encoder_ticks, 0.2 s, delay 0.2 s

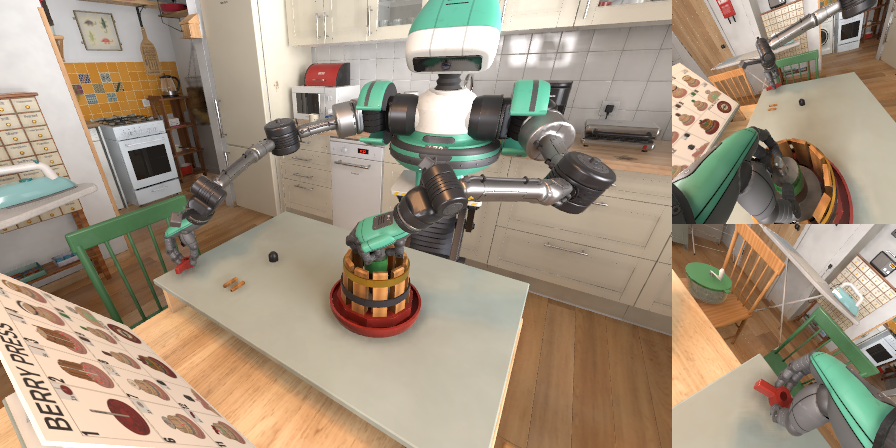R joints 78 56 -83 62 47 -78 93, 577 -541 139, 0 0 -100, 19 -98 0, 21, tips 15 28 124, 24 63 125, 7 64 125, -10 41 58, -21 41 53. L joints 78 20 -68 70 102 -75 -24, 508 -39 240, -33 -8 -94, -26 97 0, 22, tips 17 -21 107, 17 -72 108, 6 -45 65, -10 -42 58, -22 -41 52. Torso joints 279. Base. Camera 1035 132 595, -80 -39 -45, -43 90 -3
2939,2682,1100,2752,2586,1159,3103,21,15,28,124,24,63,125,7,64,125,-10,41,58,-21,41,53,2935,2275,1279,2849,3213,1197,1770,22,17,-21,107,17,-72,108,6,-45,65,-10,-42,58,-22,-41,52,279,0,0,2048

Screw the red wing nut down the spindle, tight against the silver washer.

2952,2754,1137,2979,2601,1093,3134,5,16,43,120,23,56,123,6,57,122,-11,42,57,-22,41,51,2948,2277,1288,2854,3217,1183,1781,31,16,-15,107,16,-79,107,6,-44,68,-10,-41,61,-22,-41,55,279,0,0,2048
